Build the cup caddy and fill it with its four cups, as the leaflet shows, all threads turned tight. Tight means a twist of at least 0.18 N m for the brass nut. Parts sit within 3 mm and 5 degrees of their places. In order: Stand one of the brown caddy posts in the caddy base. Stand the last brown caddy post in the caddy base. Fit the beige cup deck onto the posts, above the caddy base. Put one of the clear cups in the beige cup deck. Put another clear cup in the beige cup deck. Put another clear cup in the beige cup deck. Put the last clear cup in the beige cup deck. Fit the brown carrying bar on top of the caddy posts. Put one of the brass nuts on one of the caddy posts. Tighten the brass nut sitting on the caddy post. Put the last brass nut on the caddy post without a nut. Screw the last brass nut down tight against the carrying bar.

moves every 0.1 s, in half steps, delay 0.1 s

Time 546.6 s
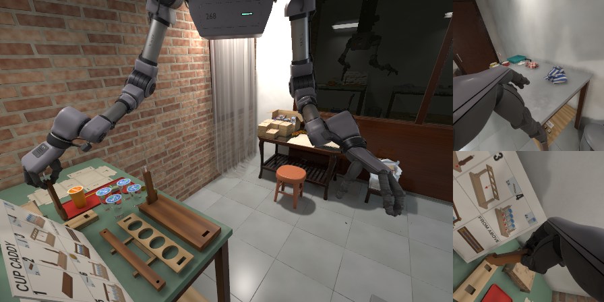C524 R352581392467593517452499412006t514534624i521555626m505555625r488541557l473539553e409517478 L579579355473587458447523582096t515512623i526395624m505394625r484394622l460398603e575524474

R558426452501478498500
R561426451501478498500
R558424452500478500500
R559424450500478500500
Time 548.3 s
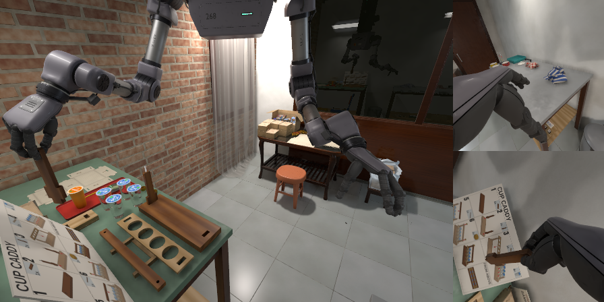C524 R380545368463593505487500401006t514534624i521555626m505555625r488542556l472540551e417520466 L579579355473587458447523582096t515512623i526395624m505394625r484394622l460398603e575524474

B473493527
B462490537
B453488546
Rt505527489i499483493m500487493r500501500l500501500 B446486554
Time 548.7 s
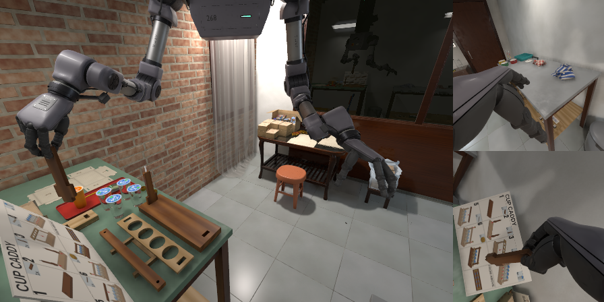C524 R387545370462593502495500400006t514534624i521555626m505555625r488542556l472540551e417520470 L588579374477587456440523577096t515512623i526395624m505394625r484394622l460398603e574524488

B440484560
B435482565
B432480567
B433480567
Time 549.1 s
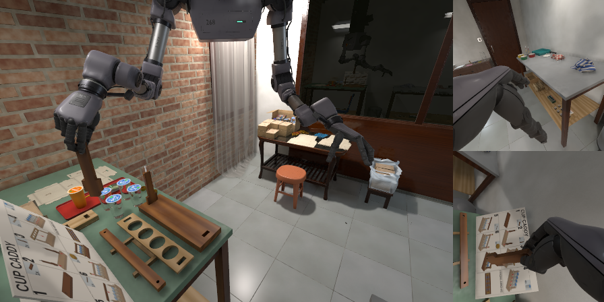C524 R405546379463593495515500401006t515534624i521555626m505554625r488543556l472541551e414520483 L601579422486587453426523564096t515512623i526395624m505394625r484394622l460398603e563524535

B434481566
B437482564
B442484558
B450486550
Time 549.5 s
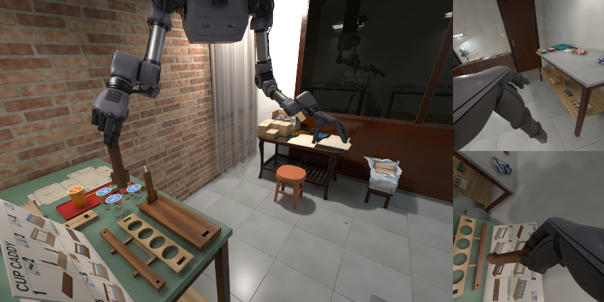C524 R418546388464593489531500405006t515534624i521555626m505554625r488543556l472541551e411520491 L604579462494587451417523551096t515512623i526395624m505394625r484394622l460398603e551524563

B458489542
B468492532
B479495521
B490498510
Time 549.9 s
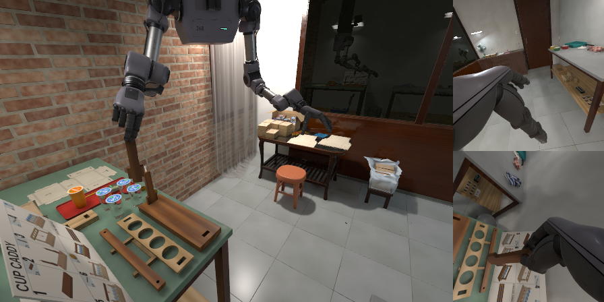C524 R426546395466593485541500409006t515534624i521555626m505554625r488543556l472541551e407520498 L603579490500587450412523541096t515512623i526395624m505394625r484394622l460398603e537524587

hold
hold
hold
hold
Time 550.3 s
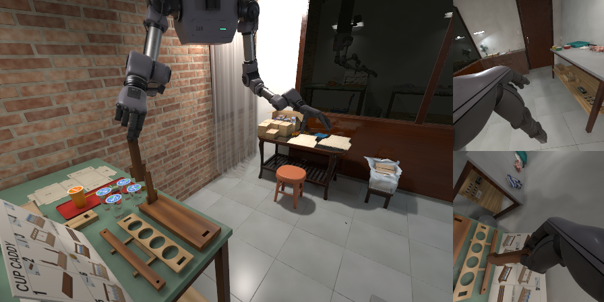C524 R427545396466593484542500409006t515534624i521555626m505554625r488543556l472541551e406520499 L603579492500587451411523540096t515512623i526395624m505394625r484394622l460398603e535524590

hold
hold
R500504500 L500504500
R500514500e500514500 L500514500e500514500
R500528500e500530500 L500528500e500530500
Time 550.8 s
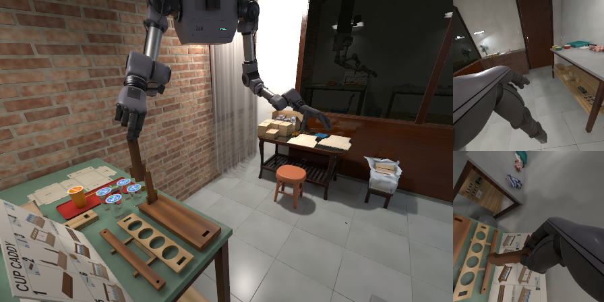C524 R427546396466593484542500409006t515534624i521555626m505554625r488543556l472541551e406520499 L603579492500587451411523540096t515512623i526395624m505394625r484394622l460398603e535524590

R500538500e500542500 L500540500e500542500
R500546500e500544500 L500548500e500544500
R500552500e501544503 L500552500e499544497
R500554500e502544504 L500552500e499544497
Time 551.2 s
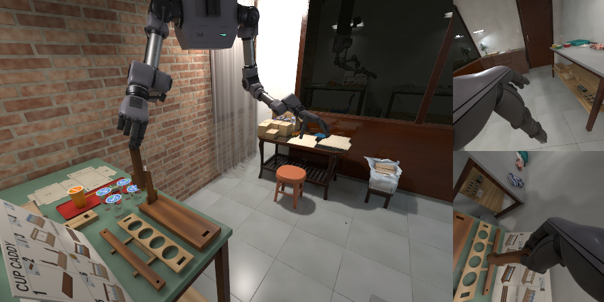C524 R427553396466593484542500409006t515534624i521555626m505554625r488543556l472541551e406527499 L603587492500587451411523540096t515512623i526395624m505394625r484394622l460398603e535531590

R500548500e502544501 L500548500e501544498
R500542500t503528489m500489494e500544500 L500544500e500544500
R500540500e500544500 L500542500e500542500
R500540500e500544500 L500540500e500544500
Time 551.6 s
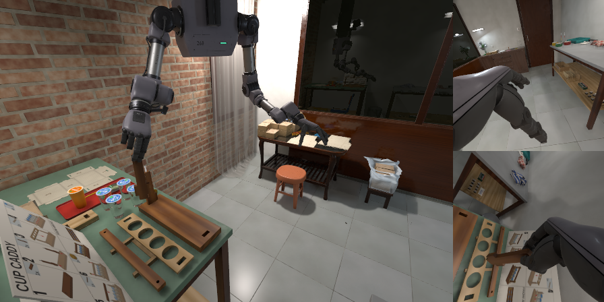C524 R427564396466593484542500409006t515534624i521555626m505555625r488543556l472541551e406537499 L603597492500587451411523540096t515512623i526395624m505394625r484394622l460398603e535540589

R500540500e500544500 L500540500e500544500
R500542500e500544500 L500544500e500544500
R500544500e500544500 L500544500e500544500
R500544500e500544500 L500544500e500544500
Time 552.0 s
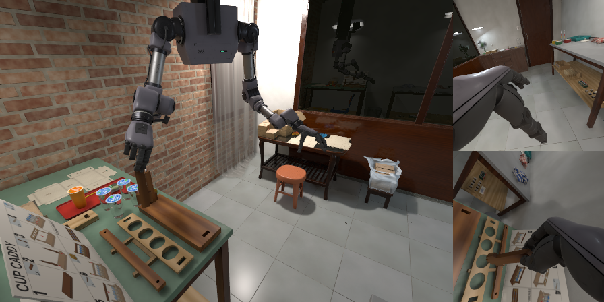C524 R427572396466593484542500409006t515534624i521555626m505555625r488543556l472541551e406546499 L603606492500587451411523540096t515512623i526395624m505394625r484394622l460398603e535550589

R500546500e500544500 L500544500e500544500
R500542500e500542500 L500542500e500542500
R500542500e500544500 L500542500e500544500
R500538500e501544498 L500540500e500544500
